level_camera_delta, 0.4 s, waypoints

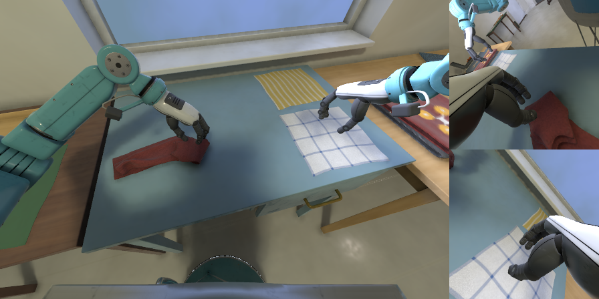R 294 305 313, 1 100 0, -42 1 91, 46, tips 15 17 124, 21 77 125, 4 78 125. L -94 347 288, 6 100 0, -99 5 16, 24, tips 15 -27 124, 22 -66 125, 4 -66 126. Base. Head 0 54. Camera 1209, 0 81 58, 100 0 0

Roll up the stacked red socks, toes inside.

R500500500500500500501t500500500i500500500m500500500 L526522494509515543501t500500500i500500500m500500500 B500500500 E501500
